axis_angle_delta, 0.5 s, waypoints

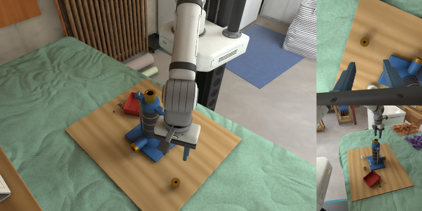R 546 468 967, 0 1 -100, 55 -83 -1, 50. Camera 814 734 1538, -43 -56 -71, -79 61 0

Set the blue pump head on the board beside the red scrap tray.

position: -2.6 -10.5 11.7; rotation: -0.02 0.00 -1.00 18.6
